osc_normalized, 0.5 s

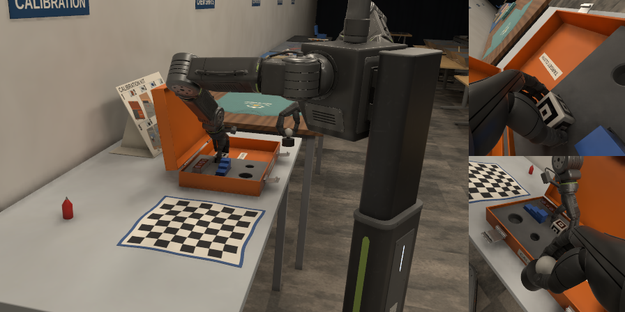R 361 -157 950, -20 16 -97, 63 77 0, 19, tips 12 23 104, 18 54 105, 4 56 105, -10 50 102, -23 52 92. L 518 14 860, 0 -1 -100, -47 88 -1, 58, tips 13 -4 105, 18 -75 106, 3 -74 105, -11 -75 103, -23 -74 92. Base. Camera -587 1124 1402, 65 -69 -32, -72 -69 4

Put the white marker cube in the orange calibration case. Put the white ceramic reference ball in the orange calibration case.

[0.000, 0.000, 0.000, 0.000, 0.000, 0.000, 0.90, 0.000, 0.000, 0.000, 0.000, 0.000, 0.000, 0.000, 0.000, 0.000, 0.000, 0.000, 0.000, 0.000, 0.000, 0.000, -0.004, 0.002, 0.061, 0.000, 0.000, 0.000, -0.46, 0.000, 0.000, 0.000, 0.000, 0.000, 0.000, 0.000, 0.000, 0.000, 0.000, 0.000, 0.000, 0.000, -0.015, -0.007, 0.000, 0.000, 0.000]
